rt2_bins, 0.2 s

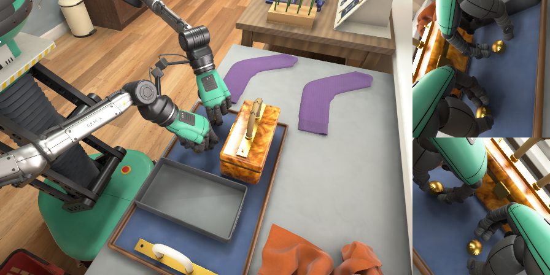R 509 27 753, 0 1 -100, 96 28 0, 34, tips 15 22 124, 24 71 125, 6 72 125, -10 40 66, -21 39 59. L 524 140 750, 12 13 -98, -56 83 4, 16, tips 15 -31 125, 23 -60 125, 7 -64 126, -10 -41 64, -21 -39 58. Camera 662 -340 1270, -20 60 -78, 96 29 -3

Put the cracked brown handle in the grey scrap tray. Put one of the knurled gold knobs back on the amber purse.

0 128 128 155 128 128 128 181 128 129 128 128 127 128 128 127 128 128 128 127 128 128 127 128 128 127 128 128 128 222 128 128 128 128 128 128 128 128 128 128 128 128 128 128 128
